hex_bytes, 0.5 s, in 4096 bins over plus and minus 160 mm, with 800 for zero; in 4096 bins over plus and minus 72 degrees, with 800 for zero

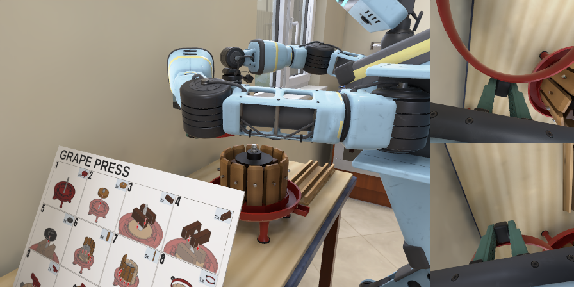R 57 257 1066, 1 100 0, 82 0 -57, 22. L -67 257 886, 0 100 1, 82 0 -57, 22. Base. Camera 1264, 0 31 95, 100 1 0

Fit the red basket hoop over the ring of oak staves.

558C456608007F97FFFF2553C466637FB7F27F5FED800800800
